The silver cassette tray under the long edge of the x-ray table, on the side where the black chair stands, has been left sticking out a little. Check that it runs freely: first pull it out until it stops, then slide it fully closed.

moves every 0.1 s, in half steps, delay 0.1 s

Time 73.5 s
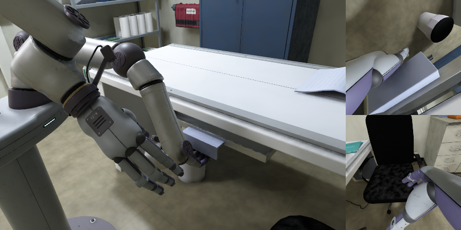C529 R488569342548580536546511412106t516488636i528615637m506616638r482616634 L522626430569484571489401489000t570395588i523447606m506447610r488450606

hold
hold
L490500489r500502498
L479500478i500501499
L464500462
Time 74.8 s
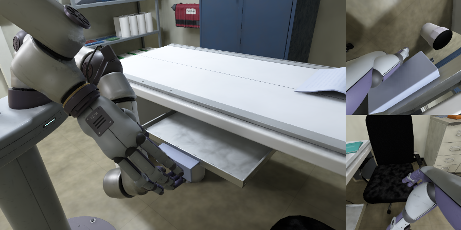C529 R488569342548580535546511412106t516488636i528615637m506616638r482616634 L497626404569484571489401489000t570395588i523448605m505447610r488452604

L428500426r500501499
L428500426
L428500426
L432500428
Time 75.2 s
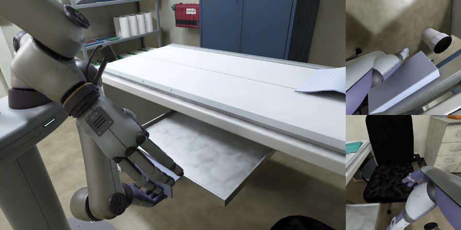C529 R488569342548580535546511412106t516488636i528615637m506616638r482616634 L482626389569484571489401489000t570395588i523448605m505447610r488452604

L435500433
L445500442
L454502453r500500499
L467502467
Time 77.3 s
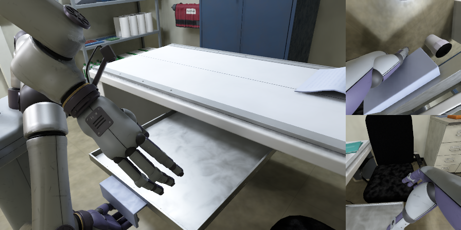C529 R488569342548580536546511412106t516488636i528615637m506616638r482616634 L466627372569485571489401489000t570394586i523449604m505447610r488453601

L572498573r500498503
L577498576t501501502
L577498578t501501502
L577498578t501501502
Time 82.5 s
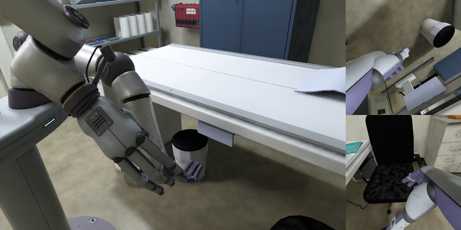C529 R488569342548580536546511412106t516488636i528615637m506616638r482616634 L510630417569485571489401489000t571395588i527402626m506398633r484404627

hold
hold
hold
hold
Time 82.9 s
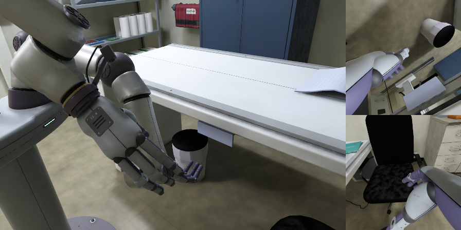C529 R488569342548580536546511412106t516488636i528615637m506616638r482616634 L510630417569485571489401489000t571395588i527402626m506398633r484404627

hold
hold
hold
hold
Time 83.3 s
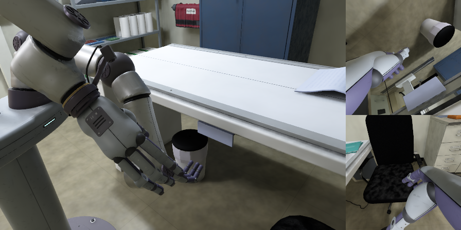C529 R488569342548580536546511412106t516488636i528615637m505616638r482616634 L510630417569485571489401489000t571395588i527402626m506398633r484404627

hold
hold
hold
hold
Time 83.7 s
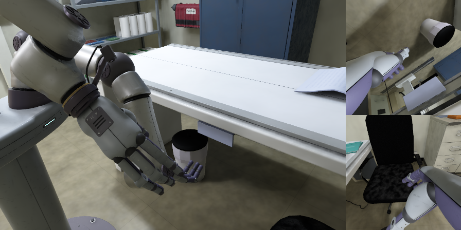C529 R488569342548580536546511412106t516488636i528615637m505616638r482616634 L510630417569485571489401489000t571395588i527402626m505398633r484404627

done
